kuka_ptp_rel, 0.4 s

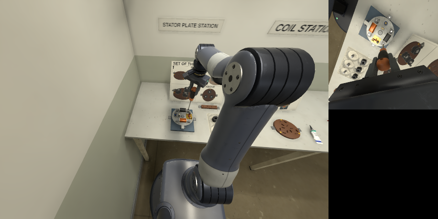R joints -4 26 77 0 77 -137, 509 35 1079, -1 1 -100, 63 78 0, 31. Torso joints 513. Base. Head 6 53. Camera 15 161 1531, 60 6 -79, 10 -100 0

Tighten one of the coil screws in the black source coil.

PTP_REL {A1 -0.07, A2 -0.03, A3 0.04, A4 -0.11, A5 -0.19, A6 49.97}
GRIP(0.0)
